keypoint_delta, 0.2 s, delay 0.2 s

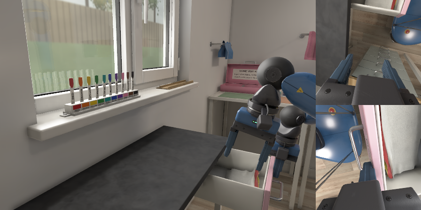R 438 428 735, -10 99 5, -86 -11 50, 0. L 222 261 524, -19 98 11, 84 22 -49, 71. Base. Camera 1163, 0 23 97, 100 0 0

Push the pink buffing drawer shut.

R464502520488499507481495511 L499500501501500500501500500 B500500500
